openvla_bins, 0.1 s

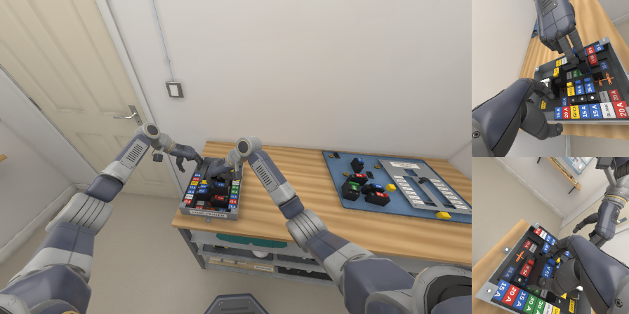R -71 115 662, 0 73 69, -99 -9 9, 38, tips 15 19 124, 24 73 126, 6 73 125, -10 43 56, -22 41 51. L -208 53 726, 0 73 68, -95 21 -22, 53, tips 15 -13 125, 24 -80 126, 6 -81 126, -10 -41 66, -21 -39 59. Base. Head -3 43. Camera 672, 0 -73 -68

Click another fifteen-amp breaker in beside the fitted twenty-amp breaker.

129 134 133 128 128 128 62 128 128 128 128 128 128 128 128 128 128 128 128 128 128 128 128 128 128 128 128 128 139 128 128 128 128 128 128 128 128 128 128 128 128 128 128 128 128 128 128 128 128
